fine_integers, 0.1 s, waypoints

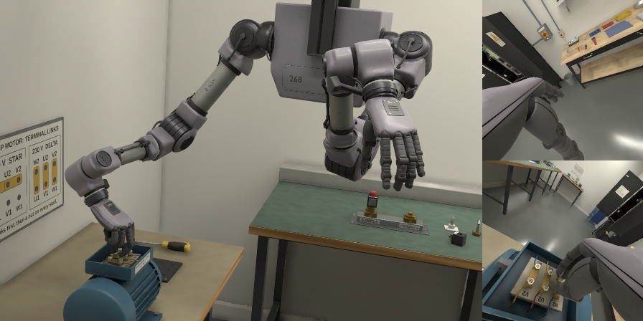R 401 -404 227, 0 0 -100, -2 100 0, 13, tips 15 33 124, 22 61 125, 5 61 125, -11 40 66, -27 38 59. L 564 263 599, 0 0 -100, -80 -61 0, 96, tips 15 12 123, 26 -105 124, 5 -106 125, -16 -106 122, -40 -102 103. Base. Camera 1638 436 883, -89 -37 -26, -40 91 7
40092,-40372,22701,250,-31402,-9,1315,1545,3250,12424,2165,6064,12535,500,6066,12493,-1133,4031,6595,-2709,3781,5913,56441,26274,59920,-28144,13957,-18,9600,1502,1198,12309,2592,-10543,12444,500,-10619,12530,-1612,-10634,12168,-3972,-10202,10318,0,0,0

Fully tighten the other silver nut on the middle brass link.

38456,-39863,22667,3590,-31204,0,1208,1620,3377,12398,2124,5987,12469,500,6034,12491,-1150,4029,6606,-2740,3784,5869,56437,26283,59896,-28146,13953,-22,9600,1500,1194,12310,2592,-10540,12445,500,-10616,12531,-1612,-10633,12168,-3972,-10201,10319,-43,-3,-2
